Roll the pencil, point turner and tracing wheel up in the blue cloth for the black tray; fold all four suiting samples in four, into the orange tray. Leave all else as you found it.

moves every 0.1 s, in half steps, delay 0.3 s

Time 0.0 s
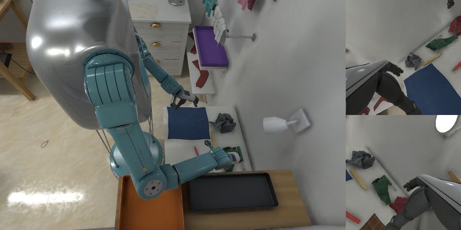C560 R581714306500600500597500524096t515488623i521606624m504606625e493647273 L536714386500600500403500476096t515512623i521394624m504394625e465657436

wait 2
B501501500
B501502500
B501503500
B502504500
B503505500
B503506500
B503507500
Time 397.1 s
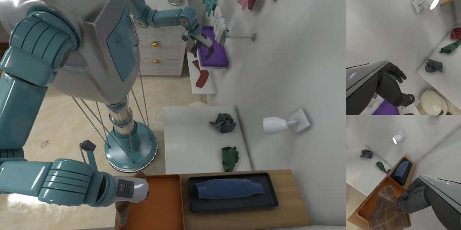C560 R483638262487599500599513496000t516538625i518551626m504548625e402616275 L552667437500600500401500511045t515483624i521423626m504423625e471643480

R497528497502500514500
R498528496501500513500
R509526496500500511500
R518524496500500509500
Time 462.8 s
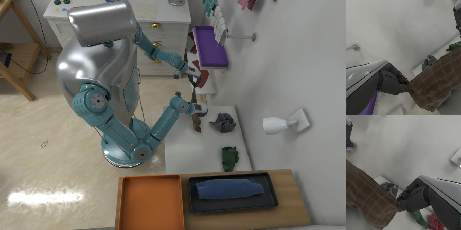C560 R555719377523596516597476506000t515539625i521548625m505546625e475705315 L551719430524596488403524494000t513458625i523452625m505450625e479711490

R462518497 L462518497e469502514
R462518497501500497500 L462518499501498497500
R462518497501500497500e466508482 L462518497501500497500
R462518497500500496500 L460518498500500496500
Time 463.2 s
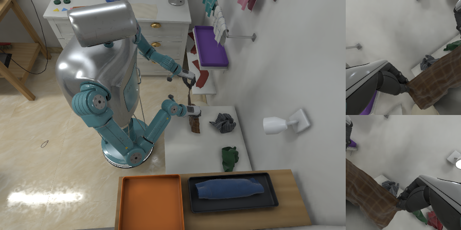C560 R547723376526595516596472506000t515539625i521548625m505546625e468709312 L543723430528595488404527494000t513458625i523452625m505450625e472712493

R462518497 L460518498500500496500
R462518497499498498500 L462520497
R463518496 L466518497
R468518497 L469518498
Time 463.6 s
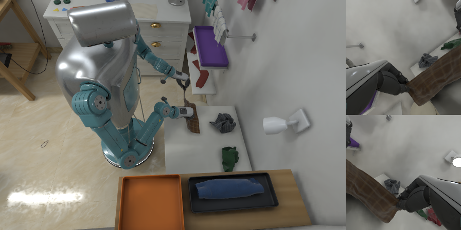C560 R539727375529594516595470506000t515538625i521548625m505546625e460711309 L535727429531594488405530493000t513458625i523452625m505450625e463713495

R471518498 L469518498
R469518498 L469518498
R469518498 L469518498
R469518498 L469518498e476494510
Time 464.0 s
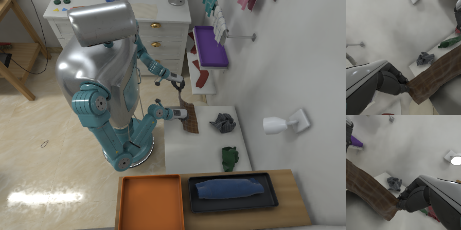C560 R531731375529594516595470506000t515538625i521548625m505546625e454712307 L528731429531594488405530493000t513458625i523452625m505450625e457713496

R469518498 L469518498e478494510
R471520498 L471520500
R477526497501500506500 L476526500501500506500
R484532498500500515500 L482532499499500513500
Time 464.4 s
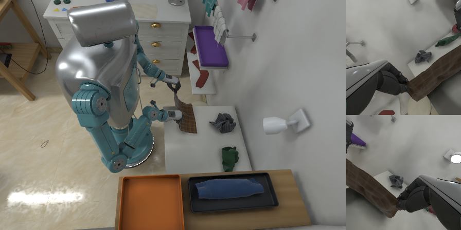C560 R525734375529594516595470507000t515538625i521548625m505546625e447713306 L521734428531594488405530493000t513458625i523452625m505450625e451712497

R488538499497502519500e509498500 L487538499497500519500
R489534500499500518500 L489536500499500518500
R493522499499500512500 L494522501501500513500
hold
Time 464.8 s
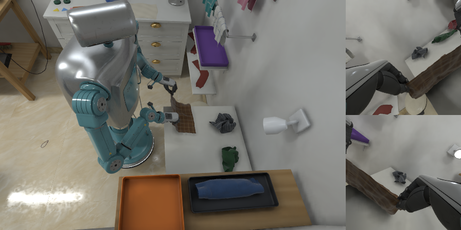C560 R520741374521597515597478506000t515539625i521548625m505546625e445713305 L517741428523596487403522493000t513458625i523452625m505450625e449711498

hold
hold
R502500499501500502500 L503500501498500501500
R513502501501500506500 L513502501499500507500
